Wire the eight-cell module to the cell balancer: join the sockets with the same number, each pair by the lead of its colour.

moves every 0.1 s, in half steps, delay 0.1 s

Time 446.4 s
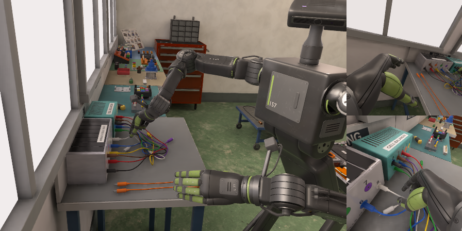C521 R460631536456589489477500597008t515530624i515564625m506544574r490540566l478539559e519556576 L521600405465553577594524526096t515512623i521394624m504394625r487393622l472396602e634600377

R491494489502474501500t501510497i502491497m500500499r500500499l501500499
R489496485502470501500t502518493i503483493m500500497r500500497l501500497
R490498484499468502500t500502500i500498500m500499500r499500500l501500500
R493500484499468502500t500505499i500496499m500500498r500500499l500500499
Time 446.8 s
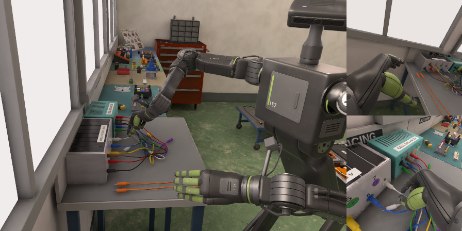C521 R458631534459589482460499592000t516541621i517553622m506544573r490540565l479539558e520555579 L521600405465553577594524526096t515512623i521394624m504394625r487393622l472396602e634600377

R493502484500472500500t499490503i498509503m500500502r500500502l500500502
R496504486500478500500
R498506493500486500500
R500516497500492500500
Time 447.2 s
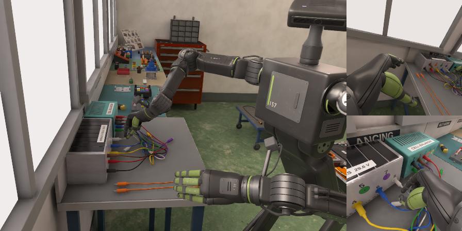C521 R457632530463589474442500581001t515535623i516559624m506544574r490540565l479539559e521556581 L521600405465553577594524526096t515512623i521394624m504394625r487393622l472396602e634600377

R501528498
R503536500
R504536501e492510485
R507524495
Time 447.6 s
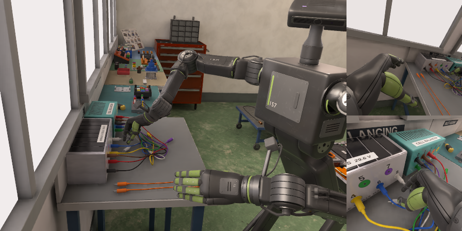C521 R456637529464589473439500579006t515531624i515561625m506544574r490540566l479539559e521558580 L521600405465553577594524526096t515512623i521394624m504394625r487393622l472396602e634600377

R508514491
R509512492
R507510495
R504506498i500501501
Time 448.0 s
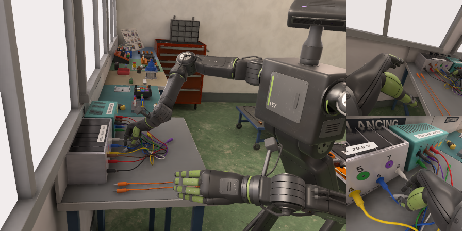C521 R458642528464589473439499579006t515532624i515561625m506544574r490540566l479539559e519559578 L521600405465553577594524526096t515512623i521394624m504394625r487393622l472396602e634600377

hold
hold
hold
hold
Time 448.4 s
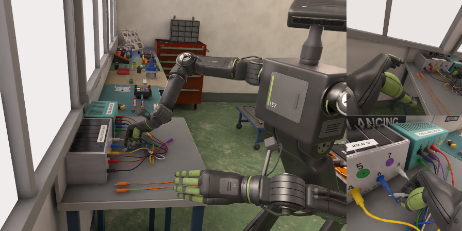C521 R458643528464589473439500579006t515532624i515563626m506544574r490540566l479539559e519560577 L521600405465553577594524526096t515512623i521394624m504394625r487393622l472396602e634600377

Rt499499501
R502502501500492500500t500504501i501493500
R500510503498478499500
R502512504497474500500t500506500i501492500
Rt500506498i501493498
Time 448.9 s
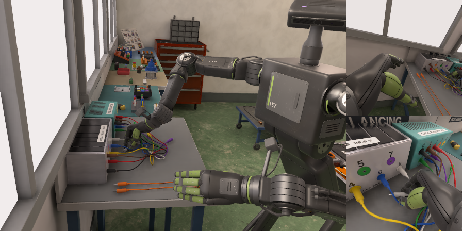C521 R458644527466589470434500575003t516534625i516559627m506544574r490540566l479539559e520560579 L521600405465553577594524526096t515512623i521394624m504394625r487393622l472396602e634600377

Rt500514496i502485495m500500498r500500498l500500498
R502506501501500498500t500522492i503477491m500500497r500500497
Rt501523492i504476491m500500497l501500497
Rm500500497r500500497
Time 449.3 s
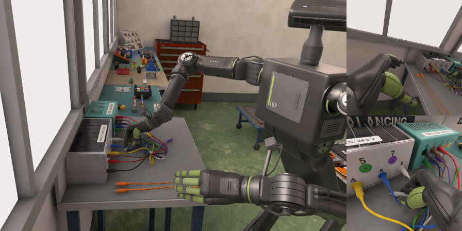C521 R458644528468589467429500570000t517535625i519557627m506544572r490540564l479539558e521560581 L521600405465553577594524526096t515512623i521394624m504394625r487393622l472396602e634600377

R502504501m500500497r500500497l501501498
Rt503522492m500500497l500500498
R508504509501502498500m500500497r500500497l500500498
R511500518501508498500
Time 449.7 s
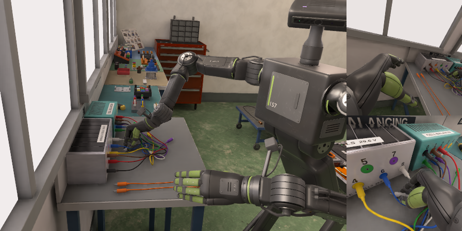C521 R457644527468589467429500570000t514536625i516557627m506544569r490540561l479540555e521560581 L521600405465553577594524526096t515512623i521394624m504394625r487393622l472396602e634600377

R515490526501518498500m500500497r500501497l500501498
R513478527500530500500
R513456522500536500500m500500497l500501498
R512432513500536500500m500501498r499501499
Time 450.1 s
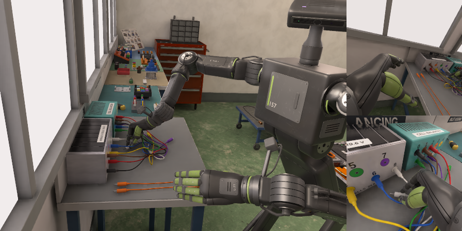C521 R459642532465589472438500578000t514536625i516556627m506544565r491541558l479540553e522559582 L521600405465553577594524526096t515512623i521394624m504394625r487393622l472396602e634600377

R512430523500536500500
R514442549500536500500
R514460573500536500500m500500499r500501499l500501499e519482530
R512472587500532500500
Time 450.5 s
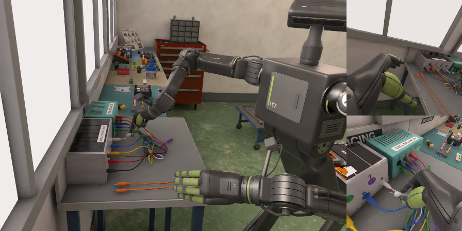C521 R462629538458589482461501592000t514535625i516556627m506545564r490541557l478541552e523555585 L521600405465553577594524526096t515512623i521394624m504394625r487393622l472396602e634600377

R507480590500528500500r500501499
R503486589500524500500r500501499
R497490587503520500500
R492494586503518500500
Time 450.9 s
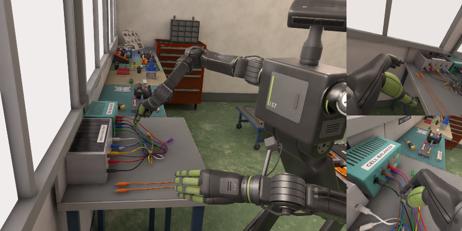C521 R463625558455589491482501598000t514541624i517550625m506545563r490542556l478542551e530554594 L521600405465553577594524526096t515512623i521394624m504394625r487393622l472396602e634600377

R493496576500516500500
R496496560500512500500
R499496538t502509497i502491497m500501498r500501498l500501499
R500498516t501501499i501499499m500501499r500501499
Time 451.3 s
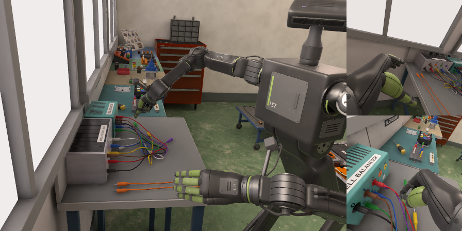C521 R461624574455589497493500600000t514541624i517550625m506545563r490543556l478542551e535555600 L521600405465553577594524526096t515512623i521394624m504394625r487393622l472396602e634600377

Ri501499499m500500502r500500502l501499501
Rm500499504r500499504l501498503
Rm500499504r500498504l501498504
Rm500499503r500499503
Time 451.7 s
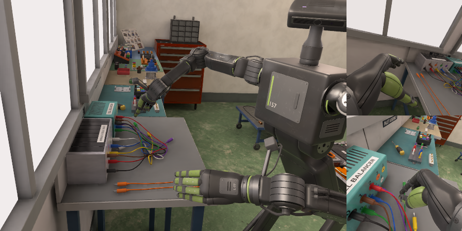C521 R461624576455589497494500600000t515540623i517552625m506545564r490543557l478541551e536555600 L521600405465553577594524526096t515512623i521394624m504394625r487393622l472396602e634600377

Rm500499502
Rt500500501i499500501m500499508r500499507l500499506
hold
Rt500501500
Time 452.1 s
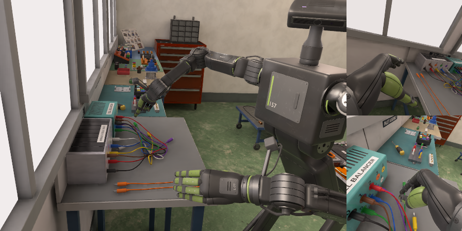C521 R461624576455589497494500600000t515540624i517552625m506543568r490541561l479540555e536555600 L521600405465553577594524526096t515512623i521394624m504394625r487393622l472396602e634600377

Rt500500499i500498499
Rt501507497i502491497m500500499r500500499l500500499
Rt502514495i503484494m500500497r500500497l501500497
Rt502517494i503482493
Rt501508498i500492497m500500497r500500497l501501497
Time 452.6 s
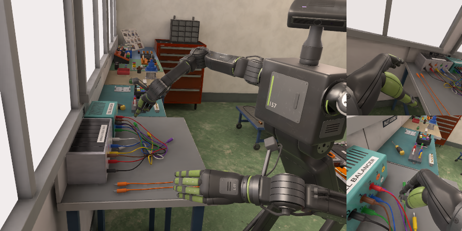C521 R461624576455589497494500600000t515540623i518550625m506543573r490541565l479539558e536555600 L521600405465553577594524526096t515512623i521394624m504394625r487393622l472396602e634600377

R501496496500498500500t501504499i500497499m500500498l500500498
R502496483501494498500t501500499i500502500m500499500r499500500l501500500
R503496463500486497500t501495500i499508501m500500503r500500502l500500502
R504494440501478496500t500492500i498512500m500500504r500500504l500500503
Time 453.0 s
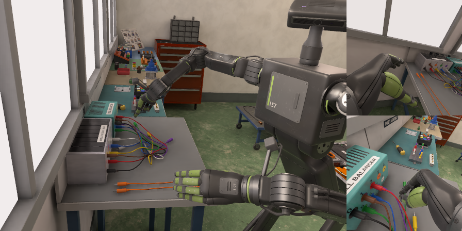C521 R461624574456590497492500600000t514539624i518550625m506543570r490540562l479540556e535555600 L521600405465553577594524526096t515512623i521394624m504394625r487393622l472396602e634600377

R503494423501472496500i499512501r500500502
R501496416501470493500t500497500i499507499r500500502l500500502
R500502421501470493500
R497516429501474496500i499500500
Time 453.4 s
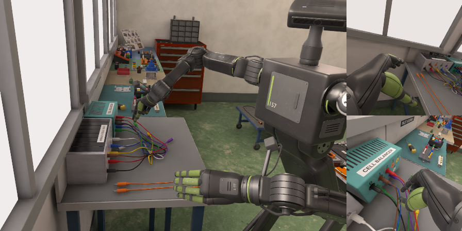C521 R461624559461591489473500596005t514532624i517561626m506543574r490540565l479540559e531555595 L521600405465553577594524526096t515512623i521394624m504394625r487393622l472396602e634600377

R495530441500478497500
R494540455500484497500
R495540469501488498500t501501501e478506468
R497536485l500499500
